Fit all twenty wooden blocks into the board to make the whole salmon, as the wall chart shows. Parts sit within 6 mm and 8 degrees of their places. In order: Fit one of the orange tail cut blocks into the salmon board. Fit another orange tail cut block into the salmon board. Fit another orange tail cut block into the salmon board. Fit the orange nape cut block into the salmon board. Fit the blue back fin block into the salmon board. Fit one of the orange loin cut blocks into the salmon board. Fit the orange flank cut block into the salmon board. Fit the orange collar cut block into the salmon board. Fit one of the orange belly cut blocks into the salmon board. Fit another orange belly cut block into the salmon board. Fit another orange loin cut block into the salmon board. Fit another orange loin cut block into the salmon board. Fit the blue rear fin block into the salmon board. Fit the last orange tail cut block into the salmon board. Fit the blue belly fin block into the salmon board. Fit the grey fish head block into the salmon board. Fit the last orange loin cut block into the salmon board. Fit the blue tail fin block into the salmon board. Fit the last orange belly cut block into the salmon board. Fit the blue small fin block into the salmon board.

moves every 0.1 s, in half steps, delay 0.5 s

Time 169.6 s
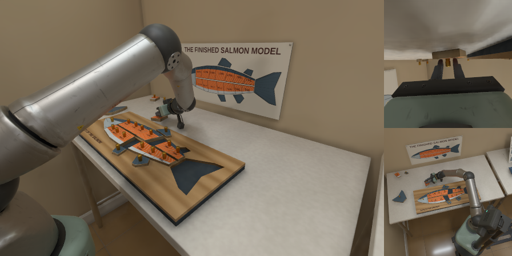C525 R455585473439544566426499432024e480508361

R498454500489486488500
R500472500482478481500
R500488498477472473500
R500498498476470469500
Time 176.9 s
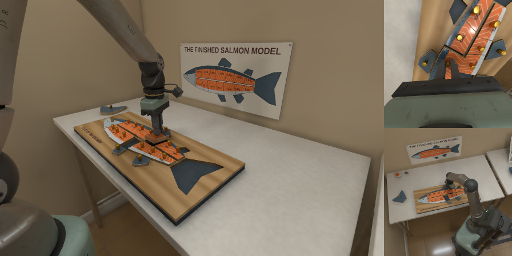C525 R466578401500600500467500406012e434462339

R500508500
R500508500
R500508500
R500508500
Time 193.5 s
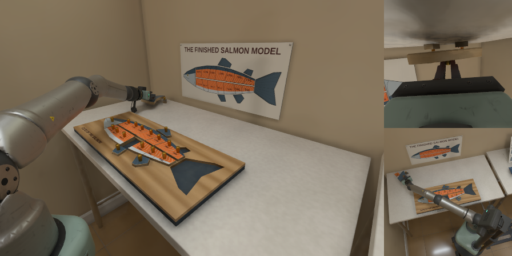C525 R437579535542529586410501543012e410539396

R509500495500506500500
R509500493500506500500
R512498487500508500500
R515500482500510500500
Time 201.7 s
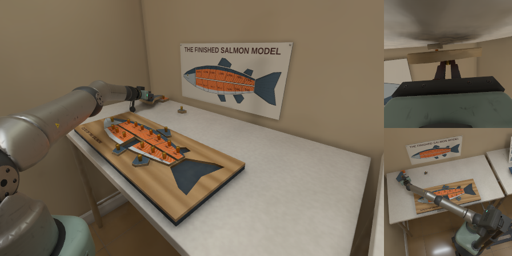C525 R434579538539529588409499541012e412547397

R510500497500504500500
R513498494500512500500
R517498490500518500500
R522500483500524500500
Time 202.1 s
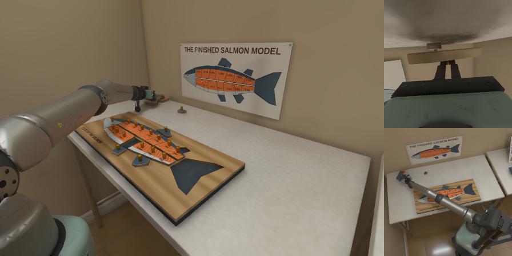C525 R437579540528529591405500530012e417546397

R525500477500528500500
R526500473500528500500
R526500471500528500500
R524498469500530500500
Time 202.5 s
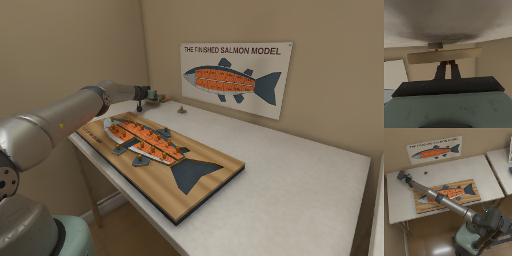C525 R439579539531529590406500533012e417547397

R523500467500528500500
R521500464500526498500
R521498464500526498500
R519500464500528500500
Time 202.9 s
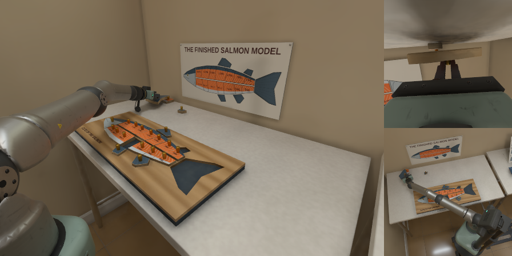C525 R444579535548529583414500550012e415546397

R517500462502526500500
R513500461502524500500
R511496461500524500500
R511500465498522500500
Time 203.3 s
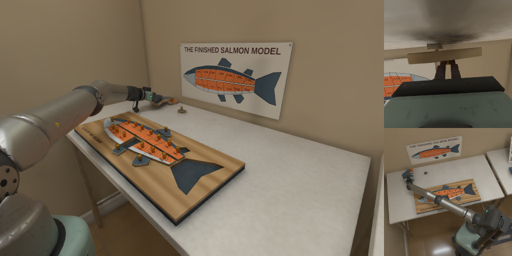C525 R450579528564529571426500567012e412546397

R508500469500518500500
R505500476500514500500
R502498482500512500500
R504500486
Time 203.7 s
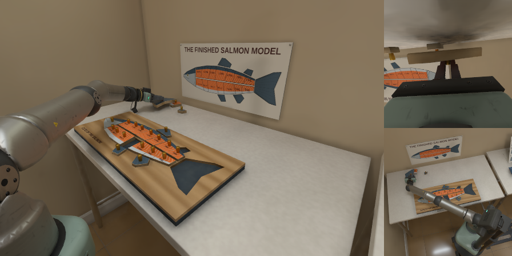C525 R453579519577529557440499580012e410546397

R503500492500504500500
hold
hold
hold
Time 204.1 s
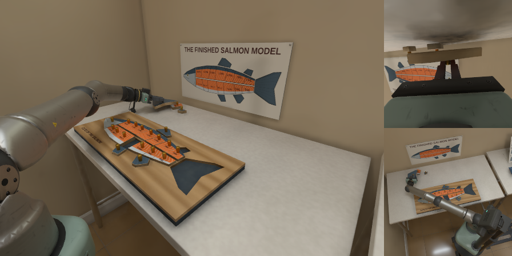C525 R455579513584529546452500588012e409547397

hold
R492494499
R486488498
R488482500
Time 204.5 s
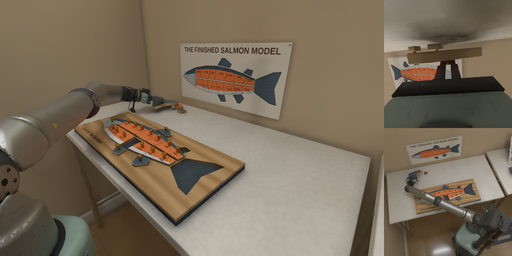C525 R455579511586530542456500590012e409548397

R498480498
R508476489500504500500
R515474478502510500500
R532486458500520500500
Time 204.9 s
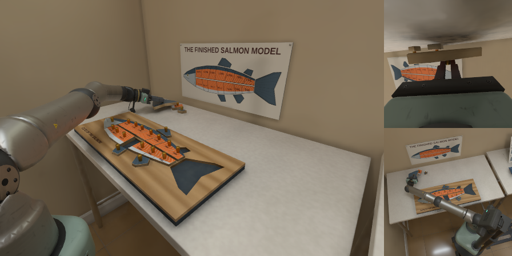C525 R455579511586529542456500590012e409547397

R545496435500528500500
R555500425500534500500
R555498419500536500500
R558500417500538500500e523472495
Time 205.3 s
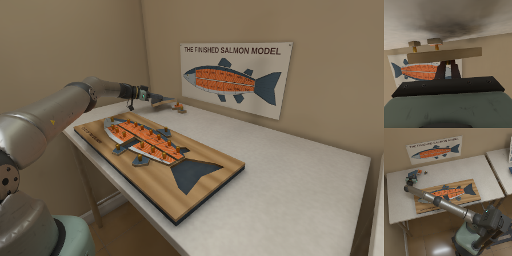C525 R454574510586529541457500590012e408542396

R558500417500538500500
R559500419500538500500
R557500419500536500500
R560500417500536500500
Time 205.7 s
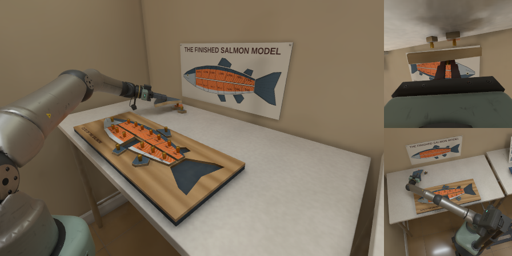C525 R463573498592529525474500597012e408533395

R560500417500538500500
R555500421500536500500
R550502428500532500500
R538510445500526500500
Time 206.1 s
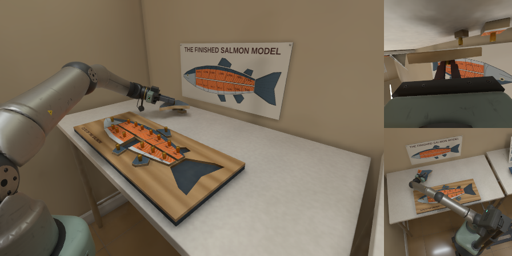C525 R476573480596529498502500600012e413527395

R525522465500516500500
R512536483500508500500
R503544494
R500538500
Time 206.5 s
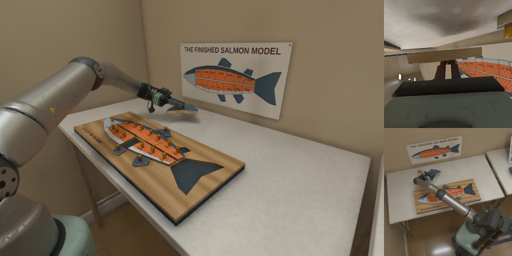C525 R488573462592529473528500596012e419524394

R500522502
R500512500
R500508500
R500504500
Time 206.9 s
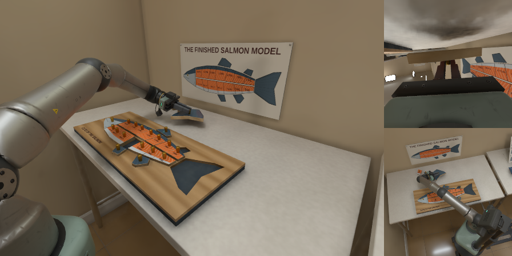C525 R494577453587529461541499591012e424526394

R500504500
hold
hold
R500500500500500500512
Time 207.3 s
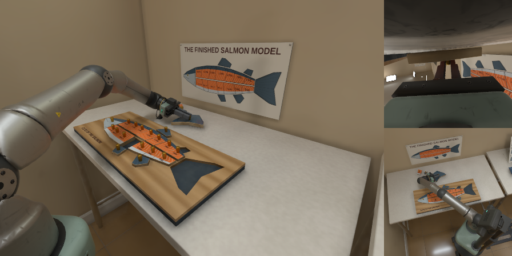C525 R494583453587529461541500591012e424531395

hold
hold
hold
R500496500
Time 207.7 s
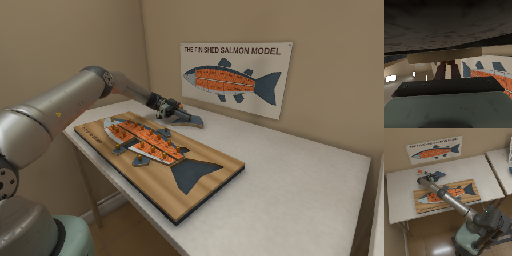C525 R494584453587529461541500591012e424531395

R500490500
R500474500
R500454500500500502500
R500448500503504506508
R500456500508508515500
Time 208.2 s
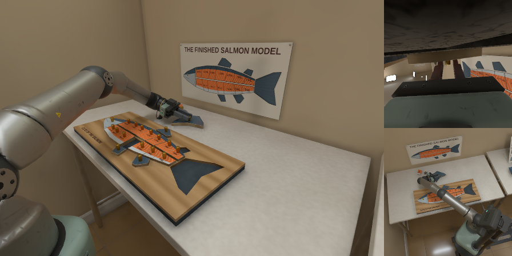C525 R494584453587529461541500591024e424531395

R500474500511514524500
R500486500516518530500
R500500502520520533500
R500500500522520533500
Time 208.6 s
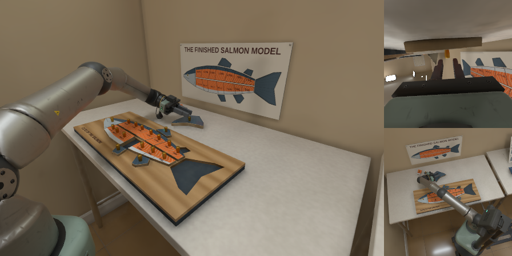C525 R494578453587530461541500591024e424527394

R500502500522520533500
R500498500524520533500
R498500500526520532500
R498500500526520530500
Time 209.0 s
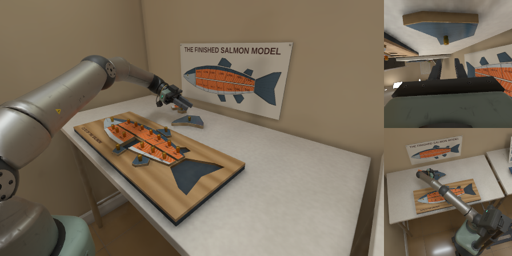C525 R494572453577547456550500587032e429524393

R500500500526520530500
R500502500528522530500
R500500500531522528500
R498500500531520526500
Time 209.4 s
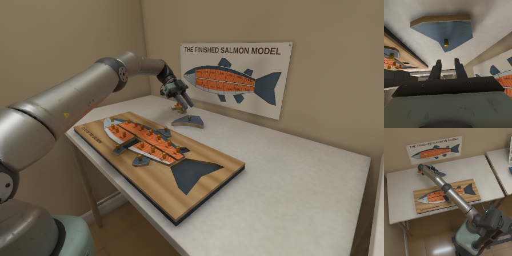C525 R494572454555571456563500578032e439525392

R498498500531520524500
R500498500533520523500
R500502502532518520500
R498506500526514516500
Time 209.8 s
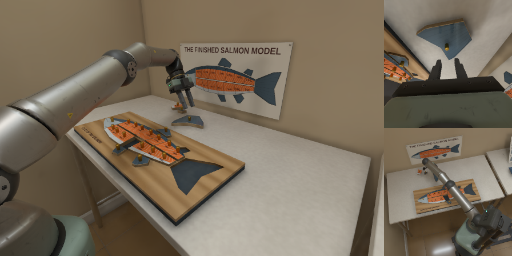C525 R494572453530589466574500567032e447519387

R498512500517510510500
R500514500509506505500
R500514502
hold
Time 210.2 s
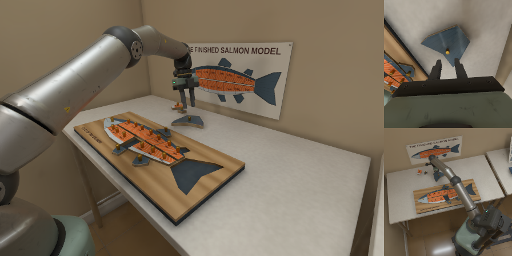C525 R493572454509599486584500555032e454505378

hold
hold
hold
R502500500
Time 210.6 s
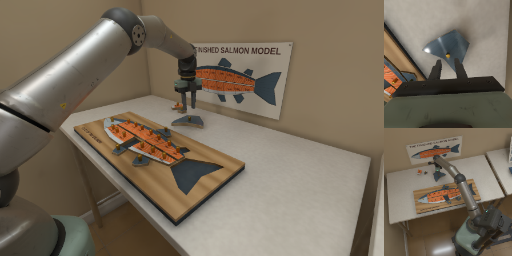C525 R493574454500600500588500547032e458498372

hold
R502500500
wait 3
R500514500
R500530500
R500542500
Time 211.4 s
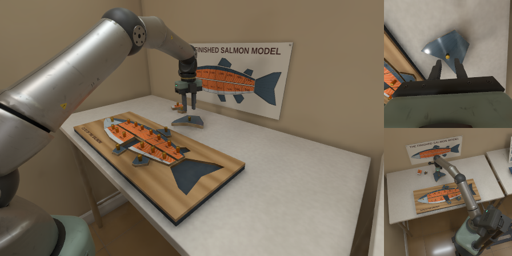C525 R493575454500600500588500547032e458499372

R500542500
R500536500
R498526500
R500514500
R500508500
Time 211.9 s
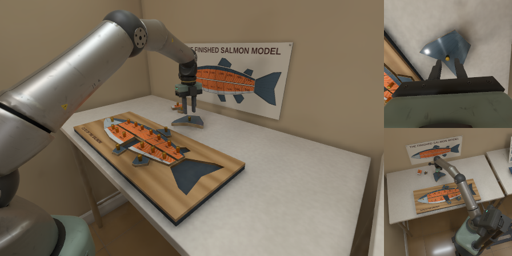C525 R493579454500600500588500547032e459500373

hold
hold
R500500500500500500468
hold
